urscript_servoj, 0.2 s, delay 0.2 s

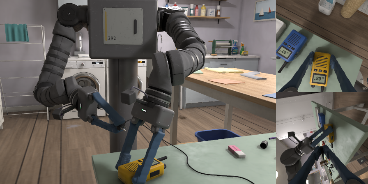R joints 15 19 -28 104 -145 38 -114, 619 -19 96, 71 66 -24, -23 -10 -97, 8. L joints 66 5 -60 40 -136 80 -54, 737 13 28, 22 -35 -91, -85 -52 0, 54. Camera 1247 -8 322, -98 7 -21, 7 100 1
servoj([0.2656, 0.3326, -0.4918, 1.8071, -2.5376, 0.6574, -1.9859]) # right
rq_move(238) # right
servoj([1.1566, 0.0804, -1.0485, 0.7059, -2.3798, 1.3892, -0.9361]) # left
rq_move(145) # left

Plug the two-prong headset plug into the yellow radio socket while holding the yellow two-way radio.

servoj([0.2895, 0.3048, -0.5056, 1.7645, -2.5424, 0.6468, -1.9909]) # right
rq_move(255) # right
servoj([1.2134, 0.1208, -1.0276, 0.7916, -2.4355, 1.5927, -0.6984]) # left
rq_move(165) # left
